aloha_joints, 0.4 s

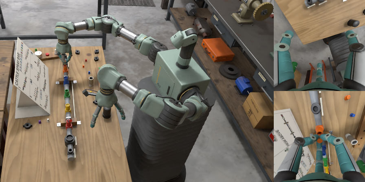R joints 101 60 -103 67 -118 108 22, 529 -519 1015, 0 0 -100, -64 77 0, 5, tips 0 -10 146, 9 5 146, -10 6 146. L joints 127 27 -105 91 -95 113 -67, 480 127 1213, 0 0 -100, 0 -100 0, 142, tips 0 82 147, 71 -41 147, -71 -41 147. Torso joints 398. Base. Camera 768 855 2154, -36 -61 -70, -91 39 13
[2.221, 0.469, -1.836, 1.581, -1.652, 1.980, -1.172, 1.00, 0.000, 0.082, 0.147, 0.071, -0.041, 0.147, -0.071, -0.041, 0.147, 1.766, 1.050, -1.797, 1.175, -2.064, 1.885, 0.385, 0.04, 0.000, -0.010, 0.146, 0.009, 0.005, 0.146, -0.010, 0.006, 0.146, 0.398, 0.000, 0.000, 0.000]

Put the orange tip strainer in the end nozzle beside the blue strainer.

[2.221, 0.468, -1.836, 1.581, -1.652, 1.980, -1.172, 1.00, 0.000, 0.082, 0.147, 0.071, -0.041, 0.147, -0.071, -0.041, 0.147, 1.750, 1.059, -1.791, 1.195, -2.062, 1.869, 0.404, 0.00, 0.000, -0.005, 0.144, 0.001, 0.002, 0.142, -0.001, 0.002, 0.141, 0.398, 0.000, 0.000, 0.000]
